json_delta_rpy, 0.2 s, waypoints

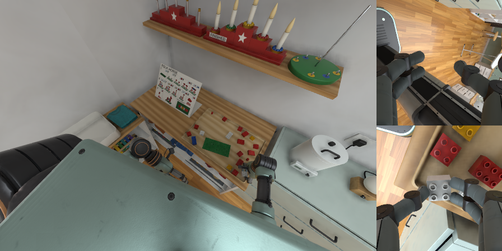R 405 -231 57, 0 0 -100, 95 30 0, 25, tips 0 -21 145, 12 21 146, -12 21 146. L 192 94 271, -10 -72 -68, -3 -68 73, 39, tips 0 29 146, 12 -28 147, -12 -28 147. Base. Camera 115 28 868, 50 21 -84, 39 -92 0

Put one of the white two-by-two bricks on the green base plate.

{"right": {"position": {"x": -0.3, "y": -0.2, "z": 8.3}, "rotation": {"roll": 0.0, "pitch": 0.1, "yaw": 0.0}, "grip": 0.08, "thumb": {"thumb_x": 0.0, "thumb_y": 23.9, "thumb_z": -10.9}, "index": {"index_x": 0.0, "index_y": -20.9, "index_z": -8.0}, "middle": {"middle_x": 0.0, "middle_y": -20.9, "middle_z": -8.0}}, "left": {"position": {"x": 0.2, "y": 0.0, "z": 0.0}, "thumb": {"thumb_x": 0.0, "thumb_y": -0.1, "thumb_z": 0.3}, "index": {"index_x": 0.0, "index_y": -0.4, "index_z": -0.8}, "middle": {"middle_x": 0.0, "middle_y": -0.4, "middle_z": -0.8}}, "base": {"forward": -0.1, "left": 0.1, "turn_left": 0.0}}
